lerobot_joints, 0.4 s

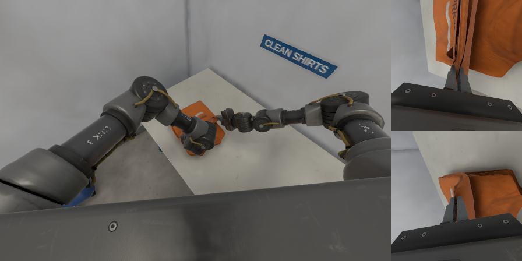R joints 68 40 -116 96 3 -32 -1, 603 -189 170, 67 36 -65, -58 -30 -76, 5. L joints 79 -20 -133 86 -80 -43 -45, 507 10 172, 67 17 -72, -70 -17 -69, 7. Torso joints 943. Base. Head -5 58. Camera 119 -6 824, 53 -5 -85, -9 -100 0
{"right_j1.pos": 67.6, "right_j2.pos": 39.7, "right_j3.pos": -116.3, "right_j4.pos": 96.1, "right_j5.pos": 3.4, "right_j6.pos": -32.2, "right_j7.pos": -0.5, "right_grip.pos": 5, "left_j1.pos": 78.9, "left_j2.pos": -20.0, "left_j3.pos": -133.1, "left_j4.pos": 86.0, "left_j5.pos": -79.8, "left_j6.pos": -43.3, "left_j7.pos": -45.2, "left_grip.pos": 6, "t1.pos": 943.1, "forward.pos": 0.0, "left.pos": 0.0, "turn_left.pos": 0.0, "pan.pos": -5.0, "tilt.pos": 58.0}

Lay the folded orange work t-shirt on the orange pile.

{"right_j1.pos": 64.4, "right_j2.pos": 39.3, "right_j3.pos": -116.9, "right_j4.pos": 94.0, "right_j5.pos": 8.3, "right_j6.pos": -31.4, "right_j7.pos": -3.5, "right_grip.pos": 0, "left_j1.pos": 74.6, "left_j2.pos": -20.9, "left_j3.pos": -134.1, "left_j4.pos": 82.0, "left_j5.pos": -80.5, "left_j6.pos": -46.3, "left_j7.pos": -45.5, "left_grip.pos": 4, "t1.pos": 943.3, "forward.pos": 0.0, "left.pos": 0.0, "turn_left.pos": 0.0, "pan.pos": -5.0, "tilt.pos": 58.0}
